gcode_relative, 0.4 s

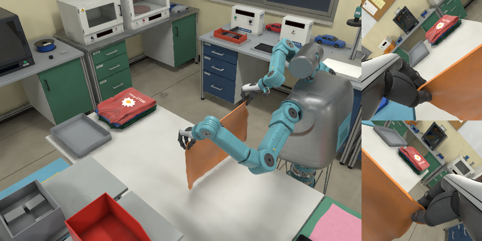R 323 198 310, 15 2 -99, 98 10 15, 0, tips 14 38 125, 22 50 125, 4 49 126. L 338 656 312, 15 0 -99, -99 -4 -15, 0, tips 14 -37 125, 22 -48 125, 4 -47 125. Base. Camera -338 1391 1204, 55 -58 -60, -74 -67 -4

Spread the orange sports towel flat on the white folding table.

T1 G91 G1 X-7.9 Y0.6 Z2.4 A0.0 B0.0 C0.0 S0.2
T2 G91 G1 X-7.8 Y-0.5 Z2.2 A-0.1 B0.2 C0.0 S0.0
